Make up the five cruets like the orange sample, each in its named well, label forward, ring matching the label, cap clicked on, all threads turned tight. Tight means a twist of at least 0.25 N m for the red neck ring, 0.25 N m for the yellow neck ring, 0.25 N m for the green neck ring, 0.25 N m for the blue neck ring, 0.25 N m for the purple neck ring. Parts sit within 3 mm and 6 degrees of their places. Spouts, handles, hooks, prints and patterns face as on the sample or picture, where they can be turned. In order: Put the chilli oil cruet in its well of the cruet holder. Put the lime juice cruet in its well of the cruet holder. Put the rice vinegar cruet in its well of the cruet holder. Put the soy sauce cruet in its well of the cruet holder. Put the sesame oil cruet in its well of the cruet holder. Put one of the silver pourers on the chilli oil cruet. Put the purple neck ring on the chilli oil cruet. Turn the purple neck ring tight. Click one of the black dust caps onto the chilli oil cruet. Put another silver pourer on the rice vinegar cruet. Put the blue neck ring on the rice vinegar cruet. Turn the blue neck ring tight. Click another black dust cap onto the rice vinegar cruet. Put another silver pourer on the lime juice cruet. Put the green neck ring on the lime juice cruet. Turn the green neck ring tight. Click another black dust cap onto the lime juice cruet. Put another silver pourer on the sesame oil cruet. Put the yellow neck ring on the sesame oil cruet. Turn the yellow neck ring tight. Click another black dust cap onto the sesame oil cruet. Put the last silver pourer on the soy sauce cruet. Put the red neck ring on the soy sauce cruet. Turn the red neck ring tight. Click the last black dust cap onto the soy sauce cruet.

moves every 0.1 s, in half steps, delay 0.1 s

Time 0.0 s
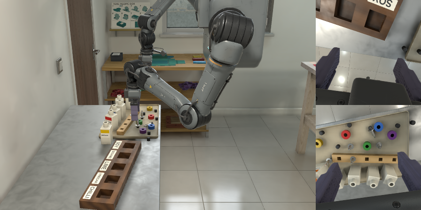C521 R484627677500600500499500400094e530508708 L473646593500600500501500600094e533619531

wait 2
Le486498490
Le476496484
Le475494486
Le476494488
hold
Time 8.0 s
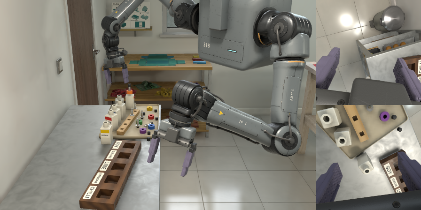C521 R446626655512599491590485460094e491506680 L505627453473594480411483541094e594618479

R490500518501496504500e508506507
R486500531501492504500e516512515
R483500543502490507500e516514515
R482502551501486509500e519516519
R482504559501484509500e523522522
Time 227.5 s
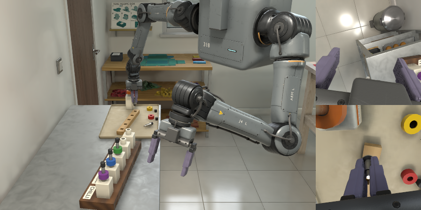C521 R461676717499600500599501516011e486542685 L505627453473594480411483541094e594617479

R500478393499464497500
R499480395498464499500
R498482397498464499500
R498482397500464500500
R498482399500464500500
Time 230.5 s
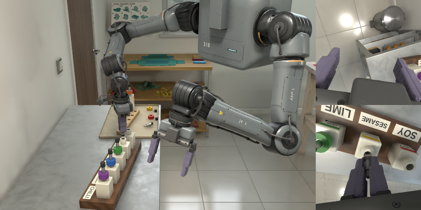C521 R460655573500600501467499594011e454561641 L505627453473594480411483541094e594617479

R499516497
R501520498
R500522500
R499520502
R500516500
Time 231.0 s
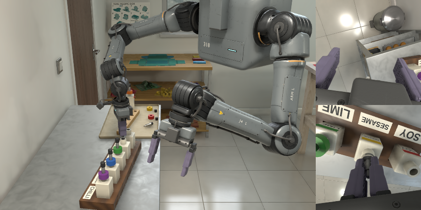C521 R459660573500600501467499594011e455563640 L505627453473594480411483541094e594617479

R500510500
hold
hold
R500500500500500500516
hold
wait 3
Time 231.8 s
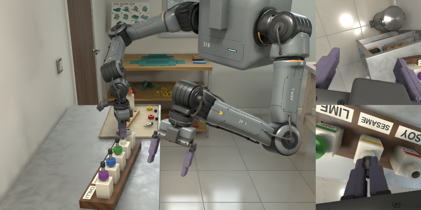C521 R459661573500600501467499595012e455564640 L505627453473594480411483541094e594617479

hold
hold
hold
R500478500500496500500
R500454500500492500500
R501442504500490500500e491458510
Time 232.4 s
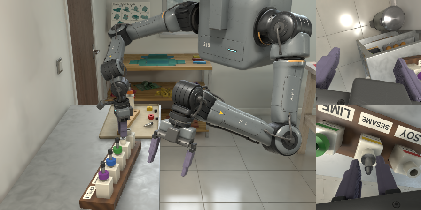C521 R459658573500600500465500594027e455563640 L505627452473594480411483541094e594617479

R505442516500488500528e491446514
R516462545500484500500e508460542
R525488575501480498500e526474571
R532508592501476498500e539482583
R533518596500476500500e550488589
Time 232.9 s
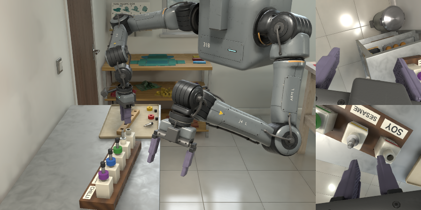C521 R463648585500600500451500587037e456553650 L505627453473594480411483542094e594617479

R535522597500474500500e557486587
R534524599500472500500
R532524598500472500500
R535524597500472500500
R533524596500472500500
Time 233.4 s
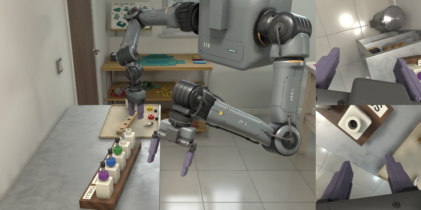C521 R473655612500600501430500572055e472548673 L505627453473594480411483541094e594617479

R530526599500472500500
R526524598500470500500
R524524599500470500500
R521524601500470500500
R519524600500470500500e550468522
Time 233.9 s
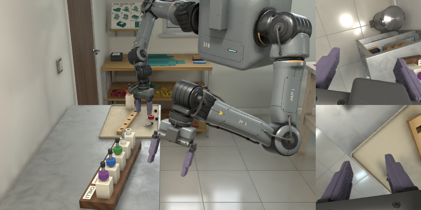C521 R480662640500600501413499550055e491537688 L505627453473594480411483541094e594617479

R515524601500470500500e545474518
R515524601500468500500
R512524602500468500500
R510526602500470500500
R506524602500472500500
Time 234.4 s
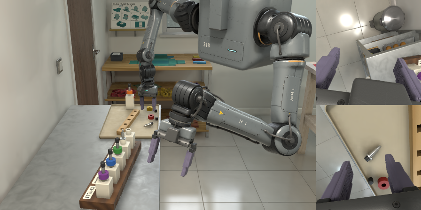C521 R484669669500600501403500522055e501529692 L505627453473594480411483541094e594617479

R502524601500472500500e481498492
R500524602500472500500e461502484
R498524602500472500500e455516482
R496524601500474500500e457528483
R498524602500474500500e460536481
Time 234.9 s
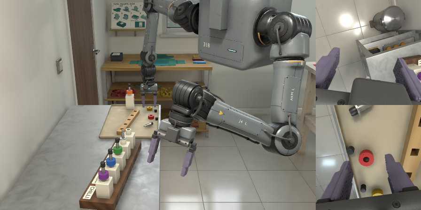C521 R484676697500600500400500495055e494530689 L505627452473594480411483542094e594617479

R498524602500474500500e465550483
R498526602499476502500e474564483
R497526597501480503500
R497528591502482501500
R496528568500486500500
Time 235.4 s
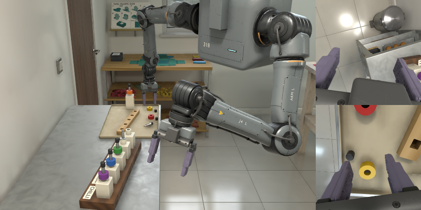C521 R484683725500600500404500473055e486546684 L505627453473594480411483541094e594617479

R498526541500490500500
R498516520
hold
hold
R500500500
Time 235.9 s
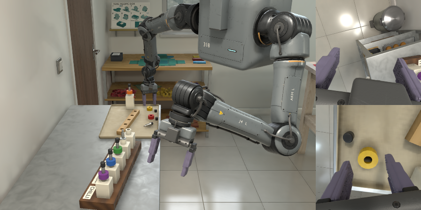C521 R483687733500600500406500467055e487561682 L505627453473594480411483541094e594617479

R500502500
R500512500
R500526500e513524500
R503536499e518536497
R502536501
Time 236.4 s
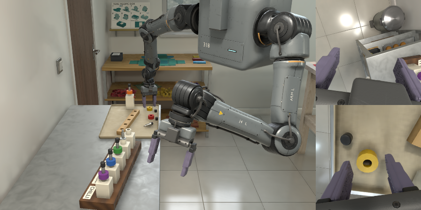C521 R483691733500600500406500467055e488564682 L505627453473594480411483541094e594618479

R498524499
R500508500
hold
R500498500500500500460
R500500500500500500460
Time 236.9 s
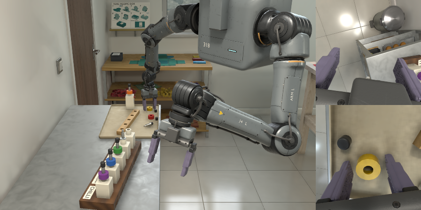C521 R484695733500600500406500467055e491570681 L505627453473594480411483541094e594617479

R500500500500500500460
hold
R498500499500500500460
R499500502500500500490
R500500500500500500490
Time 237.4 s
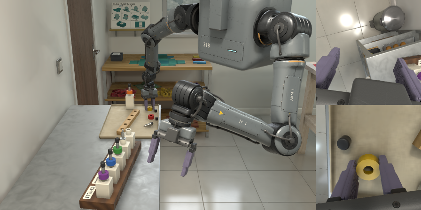C521 R483695733500600500406500467036e491570681 L505627453473594480411483541094e594617479

R500500500500500500490
hold
hold
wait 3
R501482498
R500462494500498500500
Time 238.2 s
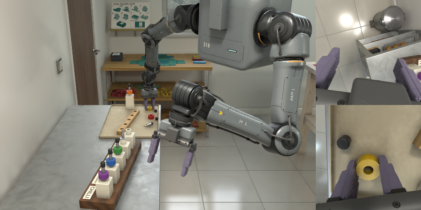C521 R483695733500600500406500467036e491570681 L505627453473594480411483541094e594617479

R497444476502496501500
R501440448500494500500
R506448420498492499500
R506460406498490499500
R504472413498492499500
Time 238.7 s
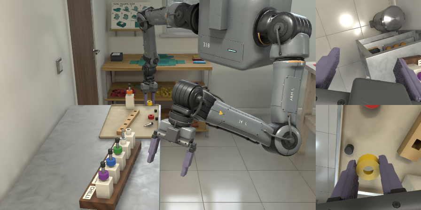C521 R484682723499600501407499463036e486545684 L505627453473594480411483541094e594617479

R500482431499494497500
R502488440501494498500e490472493 Le502500501
R502488438500494500500e472478481
R504486432498492499500e471476478
R502486427498492499500e475476480
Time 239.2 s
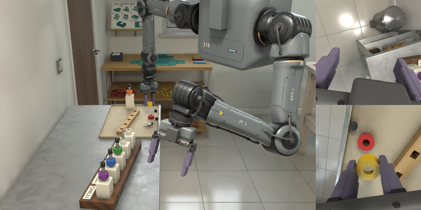C521 R485676703500600501410500456036e485532684 L505627453473594480411483541094e594617479

R500484418500492500500e474476477
R500480406500490500500e467476471
R498478397498488499500e471476472
R495478394498488499500e478478476
R493478395500488500500e490482486
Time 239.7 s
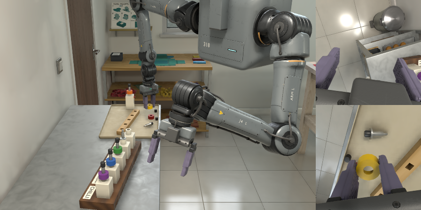C521 R485671678500600500415500448036e477525677 L505627452473594480411483541094e594617479

R491476395500488500500e496486492
R486476395500488500500
R484478397500488500500
R482478396500488500500
R480478395498488499500
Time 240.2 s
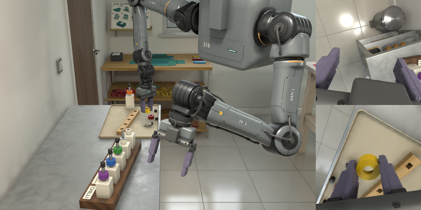C521 R482664649499600500421500438036e475523675 L505627453473594480411483541094e594617479

R478478397498488499500
R475478398500488500500
R473478399500488500500
R469478403502488501500
R470480415502490501500
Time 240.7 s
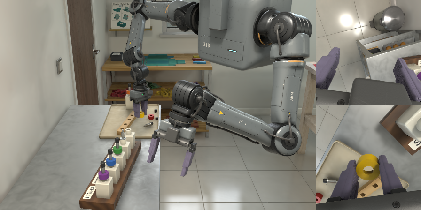C521 R476658620500600499429499429036e478541679 L505627453473594480411483541094e594617479

R476484434502494501500
R482488450503494499500
R485490454501494498500e476546457
R486492452500494500500e455506455
R482490450500494500500e448490452
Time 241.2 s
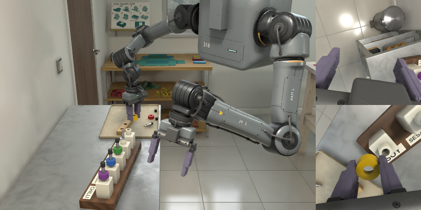C521 R469653601500600499434500425036e479571672 L505627453473594480411483541094e594617479

R482488450500496500500e450486453
R482488450500496500500e452484452
R479488445500494500500e452484445
R474486429500492500500e448484432
R472486422500494500500e450486424
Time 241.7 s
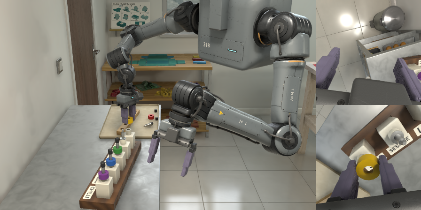C521 R464650587500600500438500421036e465567658 L505627453473594480411483541094e594617479

R478496437500496500500e463488436
R487506460500496500500e479494460
R493506481e491498481
hold
hold
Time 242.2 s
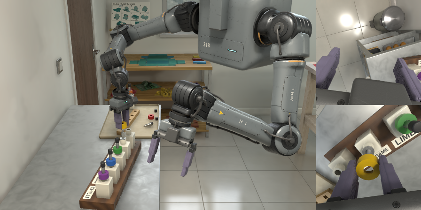C521 R459650573500600500442500419036e456565643 L505627452473594480411483541094e594617479

hold
R502506501
R502516501e498496499
R502524501e495492496
R498528499e495494494
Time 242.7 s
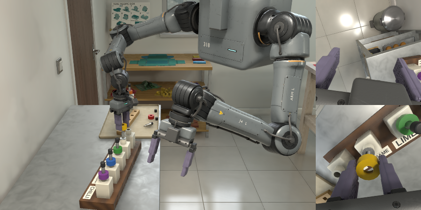C521 R460652573500600500442500419036e456565643 L505627453473594480411483541094e594617479

R500532500e496496492
R500534500e498502493
R500534500
R500532500
R500530500
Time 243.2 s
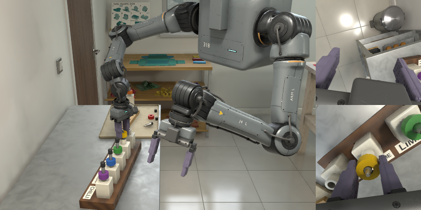C521 R460661573500600500442500419036e456565641 L505627453473594480411483541094e594617479

R500524500
R500514500
hold
hold
hold
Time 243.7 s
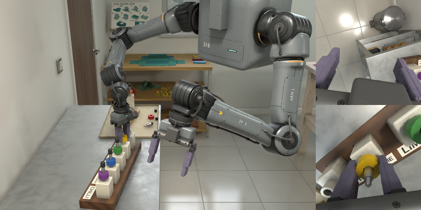C521 R459666573500600500442500419036e456567640 L505627453473594480411483541094e594617479

R500502500499516502500
R500504500499538502500
R500506500499566502500
R500506500500590500500
R500506500500602500500
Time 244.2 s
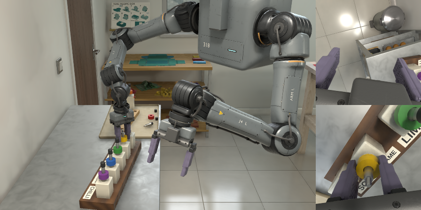C521 R459666573500600500416500446036e457568641 L505627453473594480411483541094e594617479

R500504500501604503500
R500504500502602501500
R500504500500602500500
R500504500500604500500
R500504500500604500500
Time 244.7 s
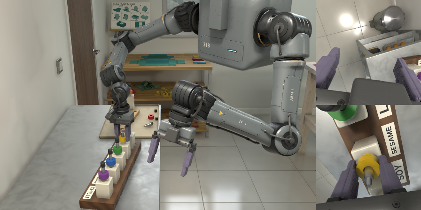C521 R459666573500600500408500539036e458571641 L505627453473594480411483541094e594617479

R500504500502604501500e503506499
R500504500502604501500
R500504500500604500500e499500497
R501504503500604500500e496494499
R500504500500604500500
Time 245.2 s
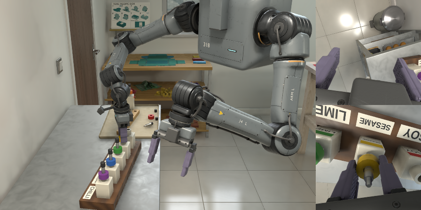C521 R459666573500600500482500598036e459573641 L505627453473594480411483541094e594617479

R500502500500604500500
R500502500500604500500e502504501
R500502500501604498500e496494499
R500502500501602498500
R500502500500602500500
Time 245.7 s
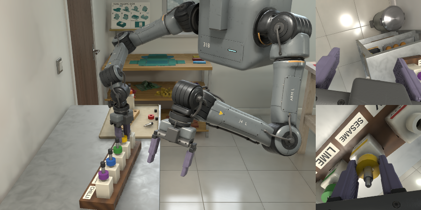C521 R459666573500600500573499569036e459573641 L505627453473594480411483541094e594617479

R502502501500602500500
R500502500500602500500e501502503
R500502500500602500500e496492499
R500502500498602499500
R500502500498602499500
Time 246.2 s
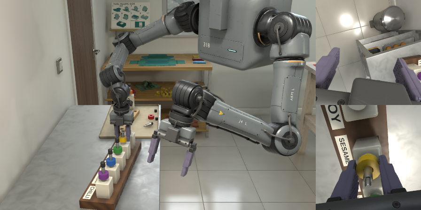C521 R460666573500600500598500478036e459573642 L505627452473594480411483541094e594617479

R500500500500600500500e503504503
R500500500500588500500
R498500499500570500512
R498500499500540500500
hold
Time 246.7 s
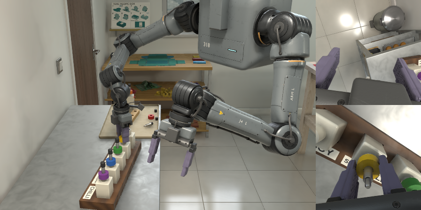C521 R460666573500600500553500415036e460575642 L505627453473594480411483541094e594617479

hold
hold
R502500501500484500500
R500498500500464500500
R500498500498436499500
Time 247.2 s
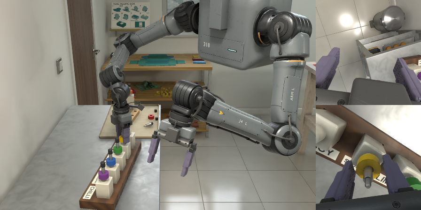C521 R460666573500600500558500419048e460575642 L505627453473594480411483541094e594617479

R500500500498410499500
R500500500500400500500
R501500498500398500500e490488493
R500500500500398500500
R499500502499398502500
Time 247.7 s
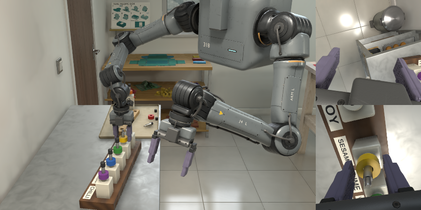C521 R460666573501600500600499493048e459573642 L505627452473594480411483541094e594617479

R500500500500398500500
R502500501500398500500
R501500498500398500500
R500500500500398500500e492486491
R500500500500398500500
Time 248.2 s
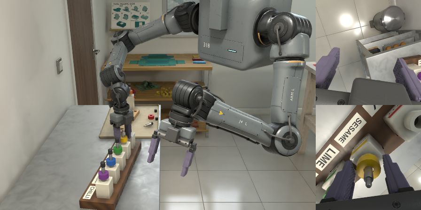C521 R460666573501600500561499579048e458571641 L505627453473594480411483541094e594618479

R498500499500398500500
R500500500500396500500
R500500500500398500500
R499500502500398500500
R500500500500398500500
